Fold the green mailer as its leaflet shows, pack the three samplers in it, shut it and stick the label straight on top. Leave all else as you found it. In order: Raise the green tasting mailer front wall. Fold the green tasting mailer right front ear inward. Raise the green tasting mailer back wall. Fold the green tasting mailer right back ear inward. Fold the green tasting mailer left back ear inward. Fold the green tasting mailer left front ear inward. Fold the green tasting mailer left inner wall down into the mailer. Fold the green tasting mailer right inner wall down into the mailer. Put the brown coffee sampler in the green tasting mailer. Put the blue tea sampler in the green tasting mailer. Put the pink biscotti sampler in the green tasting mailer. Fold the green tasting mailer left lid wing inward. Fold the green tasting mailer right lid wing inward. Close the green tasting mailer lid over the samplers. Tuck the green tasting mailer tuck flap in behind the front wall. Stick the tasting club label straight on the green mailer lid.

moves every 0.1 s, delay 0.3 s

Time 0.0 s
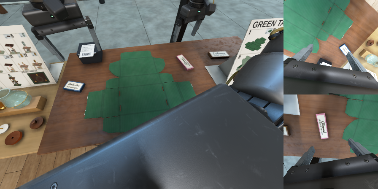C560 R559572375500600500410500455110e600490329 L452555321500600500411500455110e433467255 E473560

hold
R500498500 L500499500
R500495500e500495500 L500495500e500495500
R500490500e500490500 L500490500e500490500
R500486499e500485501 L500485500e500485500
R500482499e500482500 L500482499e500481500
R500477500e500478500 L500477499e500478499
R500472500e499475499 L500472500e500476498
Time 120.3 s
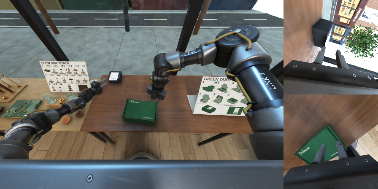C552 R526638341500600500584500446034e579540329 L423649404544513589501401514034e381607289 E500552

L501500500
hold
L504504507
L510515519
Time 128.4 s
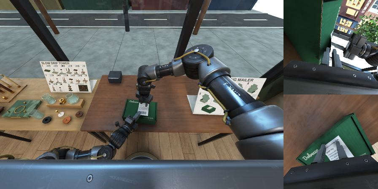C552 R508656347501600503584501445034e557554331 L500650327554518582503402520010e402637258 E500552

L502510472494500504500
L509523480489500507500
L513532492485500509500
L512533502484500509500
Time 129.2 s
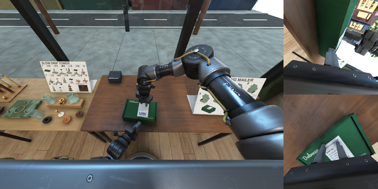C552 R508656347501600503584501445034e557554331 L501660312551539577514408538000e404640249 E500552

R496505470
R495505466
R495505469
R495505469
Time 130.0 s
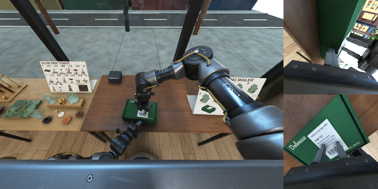C552 R506656332501600504584502445033e557555330 L502662315549544575516410541000e406640252 E500552

hold
hold
hold
R502484499e503485501
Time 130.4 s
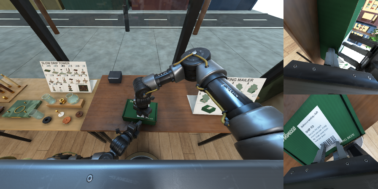C552 R505657324501600504584501445034e556557330 L502662315549543575516410541000e405640252 E500552

R506465499499499500513e508469501 L498499501500500500510
R517455502 L483493496500500500508
R530460500500500500526 L465486492500500500520e464485497
R540465500 L452484500
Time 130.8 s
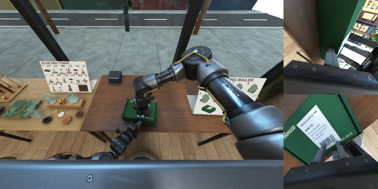C552 R505653323501600503584501445034e556555330 L502662315549543575516410541000e406640252 E500552

R540470500 L447485514500500500533
R526481501 L446487522
R511493501 L445487523500500500540
L445486522500501500529
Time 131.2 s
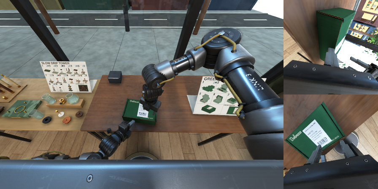C552 R518637323500600504584502446060e568541331 L487657315549543575516410541000e393634252 E500552

L444486522500500500528e451442512
L445486522
L450488520500500500500
L466491514
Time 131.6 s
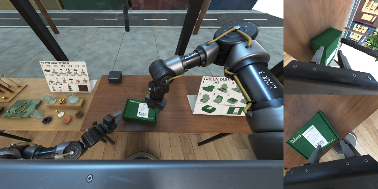C552 R523634323501600503584501446060e576537330 L465651324549544575516410541052e371616258 E500552

hold
L499500500
hold
hold
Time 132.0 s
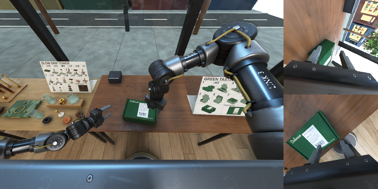C552 R522634323501600503584501446060e575538330 L448647331549544575516410541060e357596259 E500552

hold
hold
hold
hold
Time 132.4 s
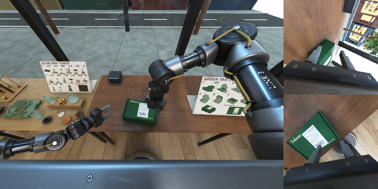C552 R522634323501600503584501446060e575538330 L448647331549544575516410541060e357596259 E500552

hold
hold
hold
hold
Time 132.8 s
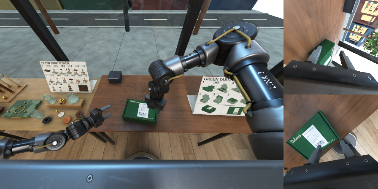C552 R522634323501600503584501446060e575538330 L448647331549544575516410541060e357596259 E500552

done
